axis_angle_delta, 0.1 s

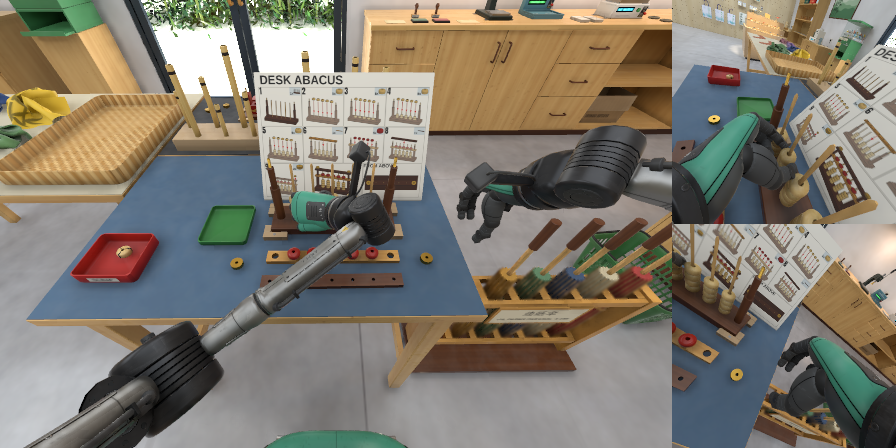R 480 -247 123, -1 0 -100, 100 0 -1, 41, tips 15 19 125, 24 74 125, 6 75 126, -10 40 66, -22 39 59. L 593 52 82, 79 1 -61, 0 -100 -1, 13, tips 16 -26 124, 15 -65 125, 7 -44 66, -10 -42 59, -21 -41 53. Base. Camera 158 0 474, 68 0 -74, 0 -100 0

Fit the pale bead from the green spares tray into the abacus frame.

right position: 0.0 0.0 0.0; thumb: 0.0 0.0 0.0; index: 0.0 0.0 0.0; middle: 0.0 0.0 0.0; ring: 0.0 0.0 -0.1; little: 0.0 0.0 -0.1
left position: 0.0 0.0 -0.1; rotation: -0.12 0.97 -0.22 0.2; gripper: 0.0; thumb: -0.1 -0.6 -0.1; index: 0.1 0.5 -0.2; middle: 0.0 0.0 0.0; ring: 0.0 0.0 0.0; little: 0.0 0.0 0.0
base: 0.0 0.0 0.0
